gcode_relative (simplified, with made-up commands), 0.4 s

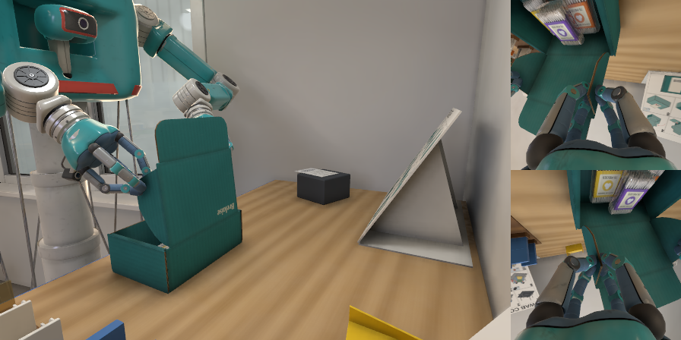R 449 -124 942, 69 27 -67, 39 64 66, 2, tips 0 -6 123, 9 0 124, 0 10 124, -8 0 123. L 464 67 943, 63 -41 -66, -24 71 -66, 2, tips 0 6 123, 9 0 124, 0 -10 124, -8 0 123. Base. Camera 829 -439 1057, -48 86 -20, 88 48 -2

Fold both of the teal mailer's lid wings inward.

T1 G91 G1 X-19.7 Y8.4 Z-19.9 A0.0 B-13.0 C-9.8 S0.0
T1 M100 (index) -0.7 0.0 -0.9
T1 M100 (middle) 0.0 -0.3 -1.3
T2 G91 G1 X-22.7 Y-3.7 Z-20.2 A-2.7 B-12.4 C9.9 S0.0
T2 M100 (index) 0.1 1.0 0.1
T2 M100 (middle) 0.0 0.6 -1.6
